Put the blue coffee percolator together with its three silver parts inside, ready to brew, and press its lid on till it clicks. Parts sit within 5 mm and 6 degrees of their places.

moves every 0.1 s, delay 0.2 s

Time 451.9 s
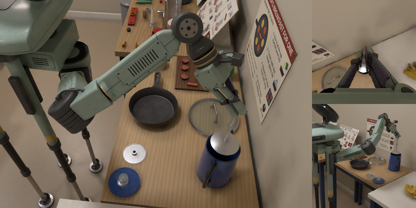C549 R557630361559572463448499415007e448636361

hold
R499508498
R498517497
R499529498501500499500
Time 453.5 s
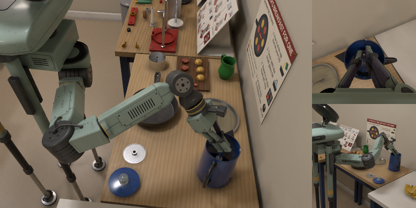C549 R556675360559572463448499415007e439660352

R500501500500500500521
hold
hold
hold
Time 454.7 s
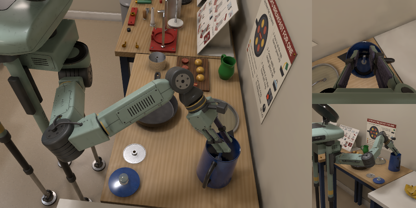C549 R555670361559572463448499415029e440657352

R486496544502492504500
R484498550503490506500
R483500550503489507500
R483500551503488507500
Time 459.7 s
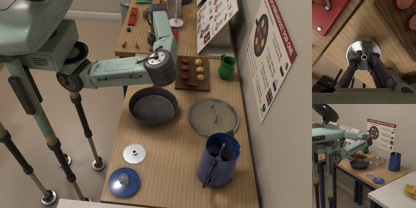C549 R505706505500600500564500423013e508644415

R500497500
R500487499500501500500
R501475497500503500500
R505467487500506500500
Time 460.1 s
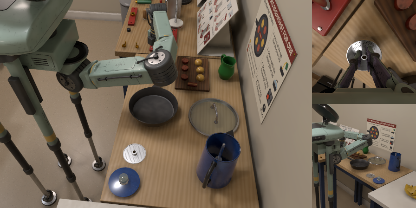C549 R505706505500600500564500423013e508644415

R509464476500508500500
R512466466500509500500e484491470
R514471460499509500500
R515476458499510500500
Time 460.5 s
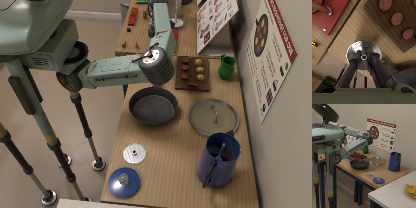C549 R507693500500600501558500418013e503638409

R516479456499511500500
R516481455500511501500
R516482454500512501500
R516483454499512500500
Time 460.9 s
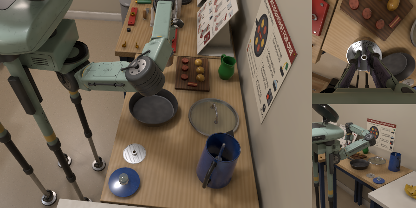C549 R513681481500600500544500410013e494636394

R517484454499512500500
R517485453499513500500
R517486452499513500500e479503480
R517487452499513500500
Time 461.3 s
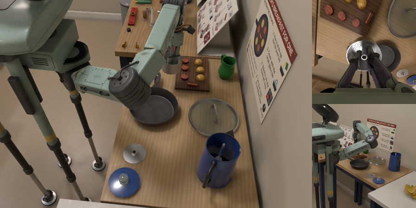C549 R521673461500600501527501404013e484636382

R517488453499513500500
R517489453499513500500
R517490452499513500500
R517490451499514500500
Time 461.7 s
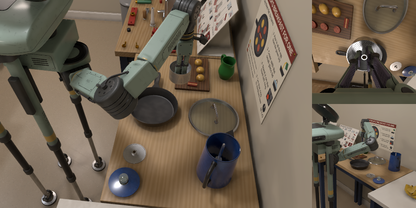C549 R528668440500600500508501400013e474637374

R517491453500513499500
R517491453499512499500
R517492451499512500500
R518493451499513500500
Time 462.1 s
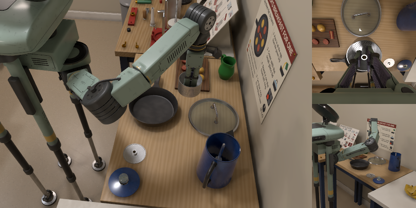C549 R535663419500600501487501401013e468637369

R517494453499512499500
R518495452499511499500
R518495451500511500500
R518497452499510500500
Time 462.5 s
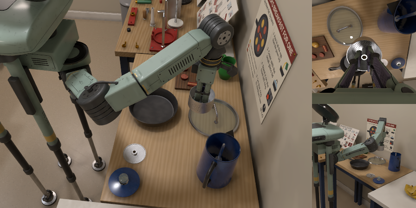C549 R543660397500600500469500405013e466636369

R518498452499510499500
R517498454499509499500
R516499458499507499500
R512502469499504500500
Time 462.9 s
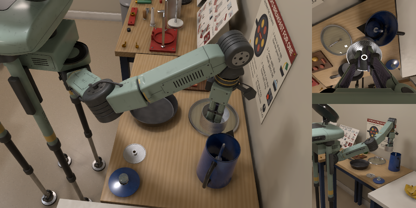C549 R550658375499600501454501411013e469636371

R508503479498502500500
R505502490
R502500498
hold
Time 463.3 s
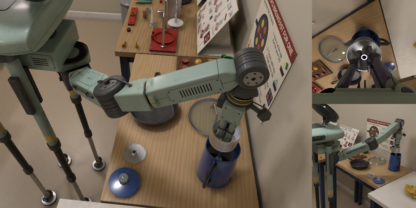C549 R555658361499600501447500415013e475636375

hold
hold
R501501500
R502503500
R502504500
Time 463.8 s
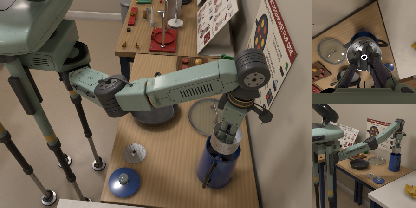C549 R556659360500600500447500415013e475636375

R501505500
R500505500
R499506500
R499505500
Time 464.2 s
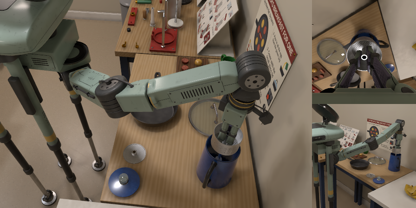C549 R556660360500600500448500415013e476637375

R500503500
hold
hold
R500509500
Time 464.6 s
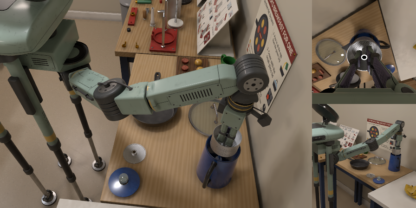C549 R556662360500600500448500415013e475638374

R500520500
R500526500
R500526500501501499500
R499527500
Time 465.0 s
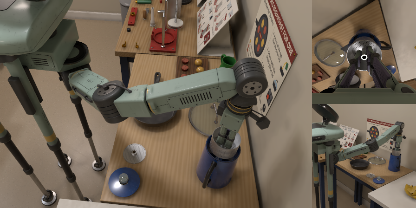C549 R556666360500600500447499415013e474640372

R499527500
R500522499
R500516500
R500509500
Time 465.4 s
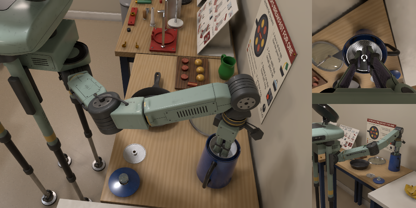C549 R556678360500600500447500415013e470646367

hold
hold
hold
R500500500500500500519
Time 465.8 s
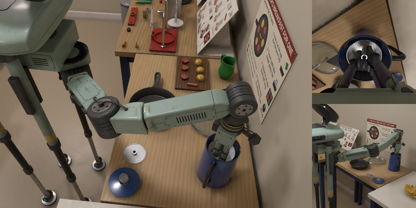C549 R556683360501600500447501415013e469648365

hold
hold
hold
hold
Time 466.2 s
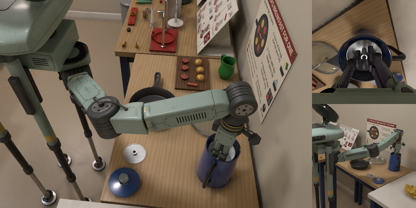C549 R556683360500600500447501415024e469648365

hold
R500493500
R500481500
R500471501
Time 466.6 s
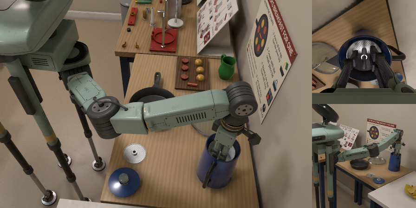C549 R556683360500600500447501415032e469648365

R500466500
R495469502
R486481505e492494497
R474493508
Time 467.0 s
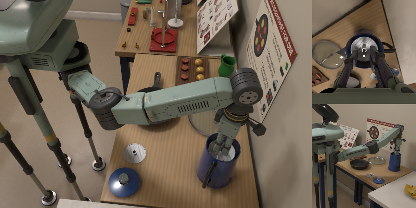C549 R556670360501600501447501415032e472642369

R463501512500501501500
R455505516
R452508519500501500500e449494483
R453512520501502500500e449493487
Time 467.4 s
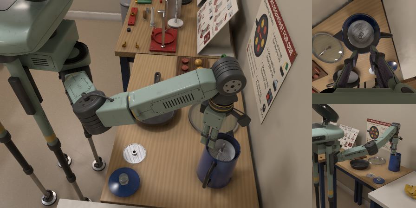C549 R543667365500600500446500416032e462641364

R454515520501502501500
R454519519501502501500
R455522518502502501500
R456524517502502501500
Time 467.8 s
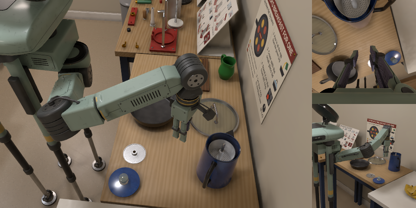C549 R523673373501600499444500417032e440640358

R457526514501502501500
R456528510
R457531505501501501500e453509502
R459532500501502501500e452506506
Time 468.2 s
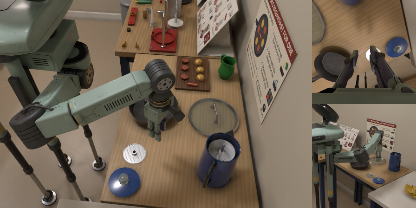C549 R504683380501600499442500419032e422645355

R464531496e458511506
R471530495
R484523496
R493515497
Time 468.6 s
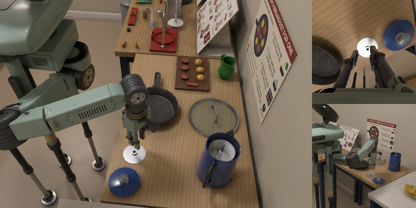C549 R487697379500600500440500420032e402649357

R498506499
R500501500500501500500
hold
hold
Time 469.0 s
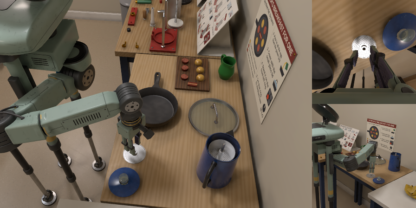C549 R484703378500600500440500420032e397654357

R500511500
R500521500
R500524500
R500519500
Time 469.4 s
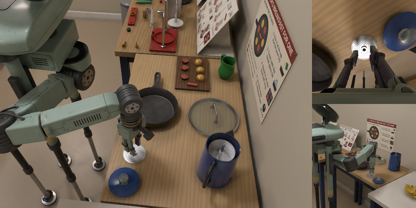C549 R484706378500600500439500420032e397654357

R500511500
hold
hold
R500500500
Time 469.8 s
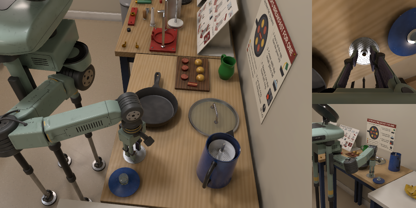C549 R484713378500600500440500420032e397658356

R500500500500500500468
hold
hold
hold
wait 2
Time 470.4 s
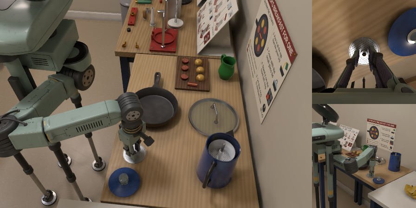C549 R484713378500600500439500420021e397658356

hold
hold
R500499500
R502490499
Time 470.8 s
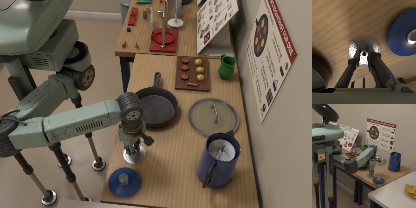C549 R484713378500600500439500420018e397658356

R507479498
R518472496500499500500
R528469493
R534467491500499500500
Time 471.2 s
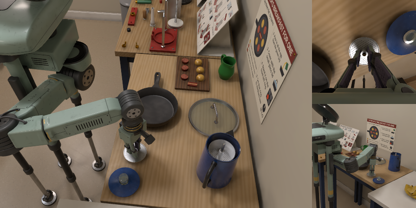C549 R485708378500600500439500420018e398656356

R534466492500498500500
R535465492
R535466491499499499500
R535467491499498499500
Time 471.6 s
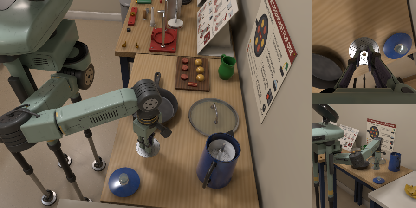C549 R499694375500600501441500419018e412648355

R537466490
R538468490500498500500
R538471490
R540473490499498500500
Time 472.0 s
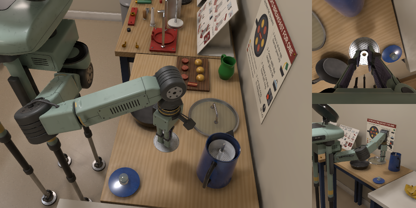C549 R515678370500600500443500418018e428640357

R542476490
R544481489499499499500
R545486488499499499500
R545493488499499499500
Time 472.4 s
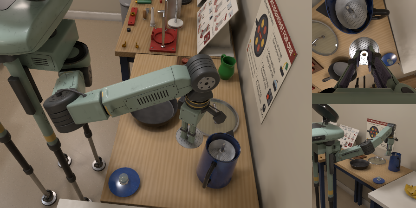C549 R532666366499600501445500416018e448635362

R541501489
R529508492498499499500
R517511495
R507508497
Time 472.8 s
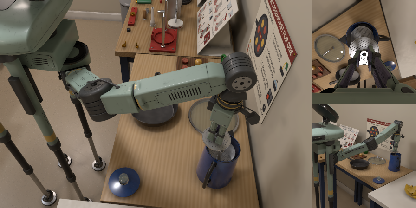C549 R551662361499600501447501415018e468634371

R502504498500500500500
hold
hold
hold
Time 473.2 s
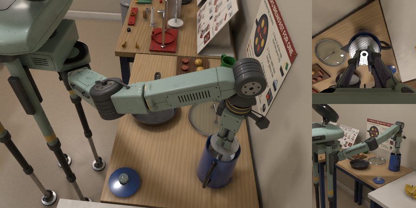C549 R556665360500600500447500415018e472636373

R500501500
R500502500
R500504500
R500505500
R500506500
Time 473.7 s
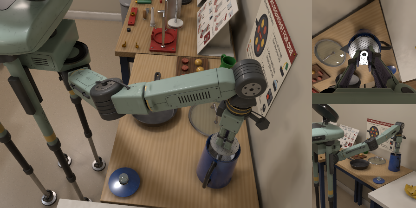C549 R556666360500600500447500415018e472636373

R500506500500500499500
R500506500
R500505500
R500506500
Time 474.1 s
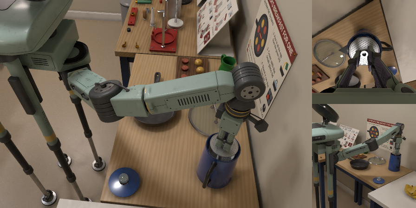C549 R556668360500600500447500415018e471637371

R500506500
R500506500
R500505500
R500505500
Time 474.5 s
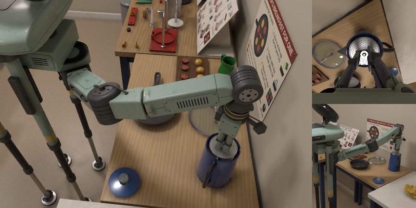C549 R556671360501600500447500415018e471638370

R500505500
R500506500
R500506500
R500506500
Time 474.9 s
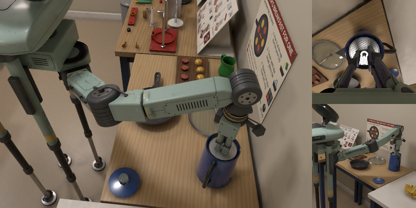C549 R556673360501600500447500415018e470639369

R500505500
hold
R500500500
hold
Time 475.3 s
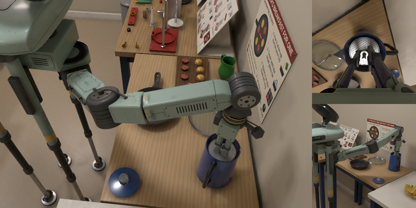C549 R556676360501600500447500415018e469641368

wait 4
R500500500500500500528
hold
hold
hold
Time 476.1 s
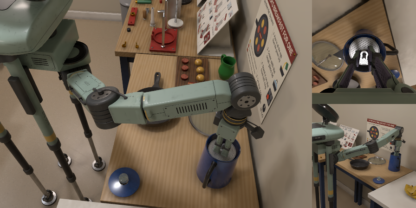C549 R556676360501600500447500415022e469641368

hold
hold
hold
R500492500
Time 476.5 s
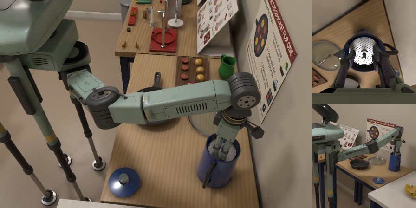C549 R556676360501600500447500415046e469641368

R500481500
R497476500500501500500
R494478500
R483486498499504498500
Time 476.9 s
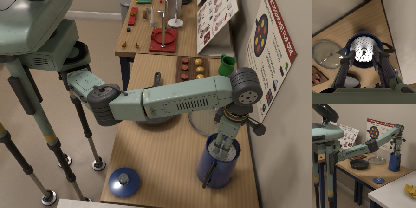C549 R556670360501600500447501415046e470639370

R469494496497507496500
R457499495496510495500
R452502496496513494500
R451506496496514494500e440506481
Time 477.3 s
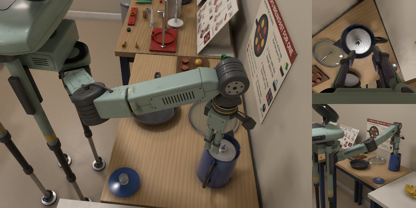C549 R546665359505600497441500419046e461635367

R450508496495515494500e443513483
R452510495494515494500e445509490
R454512495493516495500e446503497
R455514496493516496500e449502501
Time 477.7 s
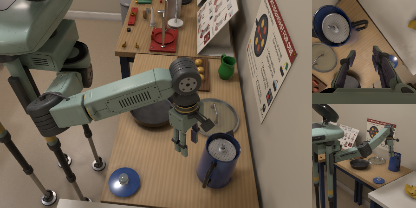C549 R525668357513598486425501434046e435636359

R456515496493515496500
R456517496493515496500
R457519496493515497500
R456522495492515497500
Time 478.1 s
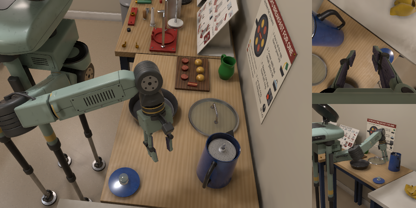C549 R505674355516595472412500453046e411638359

R456525495492514498500
R458528496493513498500
R464529497494512499500
R474527498495509500500
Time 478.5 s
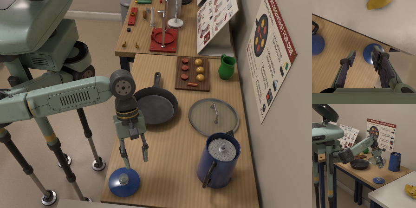C549 R486684353512590457404501473046e392640364

R486521499497505500500
R493514500
hold
R500501500
